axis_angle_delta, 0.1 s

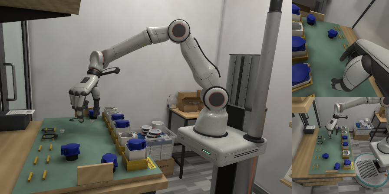R 612 -227 98, -5 6 -100, 80 60 0, 48, tips 22 20 176, 22 115 178, 9 62 106, -14 57 94, -30 55 84. Base. Camera 829 684 380, -48 -85 -19, -87 48 5

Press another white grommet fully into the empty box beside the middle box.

position: 3.9 -1.3 -1.2; rotation: 0.02 -0.05 -1.00 12.5; gripper: 3.5; thumb: 0.0 0.8 -1.4; index: 0.1 -1.2 -1.8; middle: 0.0 0.0 0.0; ring: 0.0 0.0 -0.1; little: 0.0 0.0 0.0
base: 0.0 0.0 0.0
